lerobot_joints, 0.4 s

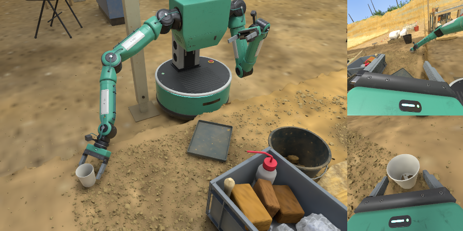R joints 51 66 -81 50 18 -25 -85, 621 -869 300, 55 -64 -54, -76 -65 -1, 98. L joints 21 4 -6 143 70 -83 142, 415 33 679, 29 -95 -7, -88 -24 -42, 110. Torso joints 152. Camera 1401 -786 1205, -70 31 -65, 42 91 -2
{"right_j1.pos": 50.8, "right_j2.pos": 66.2, "right_j3.pos": -81.0, "right_j4.pos": 49.5, "right_j5.pos": 18.1, "right_j6.pos": -25.2, "right_j7.pos": -85.4, "right_grip.pos": 89, "left_j1.pos": 21.3, "left_j2.pos": 3.9, "left_j3.pos": -5.6, "left_j4.pos": 143.0, "left_j5.pos": 70.3, "left_j6.pos": -83.2, "left_j7.pos": 142.1, "left_grip.pos": 100, "t1.pos": 151.8}

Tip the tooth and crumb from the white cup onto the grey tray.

{"right_j1.pos": 52.0, "right_j2.pos": 60.8, "right_j3.pos": -82.4, "right_j4.pos": 38.1, "right_j5.pos": 22.1, "right_j6.pos": -19.4, "right_j7.pos": -89.6, "right_grip.pos": 84, "left_j1.pos": 21.2, "left_j2.pos": 3.9, "left_j3.pos": -5.6, "left_j4.pos": 143.1, "left_j5.pos": 70.3, "left_j6.pos": -83.1, "left_j7.pos": 142.1, "left_grip.pos": 100, "t1.pos": 151.8}
